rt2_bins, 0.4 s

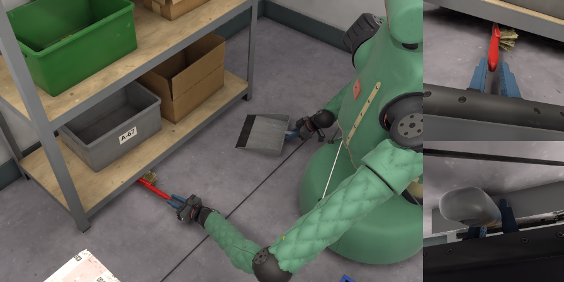R 242 -416 31, 65 -24 -72, 35 94 0, 22. L 796 -73 37, 76 -63 -16, -64 -77 0, 22. Camera 664 1032 1548, -2 -69 -73, -100 5 -2

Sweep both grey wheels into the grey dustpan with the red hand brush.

0 128 128 128 128 128 128 255 181 88 128 128 129 128 254
